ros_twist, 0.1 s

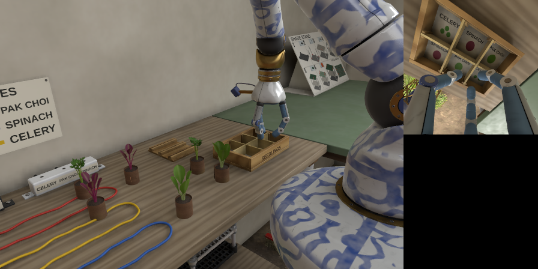R 416 -191 862, 0 4 -100, 1 -100 -4, 33, tips 0 -27 147, 20 12 146, -20 12 146. Base. Camera -25 502 1186, 66 -65 -37, -71 -70 -5

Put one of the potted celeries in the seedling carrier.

twist: {linear: {x: 0.053, y: 0.108, z: 0.149}, angular: {x: 0.00, y: 0.00, z: 0.00}}
gripper: {position: 0.054}
thumb: {thumb_x: 0.000, thumb_y: 0.014, thumb_z: 0.001}
index: {index_x: 0.000, index_y: 0.000, index_z: 0.000}
middle: {middle_x: 0.000, middle_y: 0.000, middle_z: 0.000}
cmd_vel: {linear: {x: 0.000, y: 0.000}, angular: {z: 0.00}}
